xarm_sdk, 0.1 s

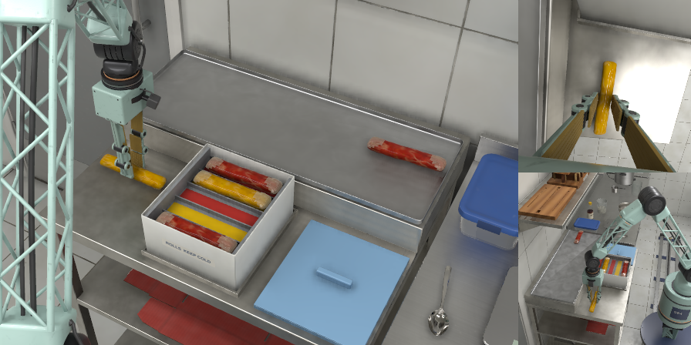R 316 -603 41, 0 6 -100, 0 100 6, 33. Base. Camera -560 349 1209, 35 -63 -69, -88 -48 0
arm.set_servo_cartesian([315.6, -603.0, 41.3, 176.7, 0.0, -179.9])
arm.set_gripper_position(159)
base.move(0.0, 0.0, 0.0)

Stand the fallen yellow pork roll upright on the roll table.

arm.set_servo_cartesian([316.2, -600.1, 39.7, 180.3, -0.2, -179.9])
arm.set_gripper_position(156)
base.move(-0.1, 0.0, 0.0)
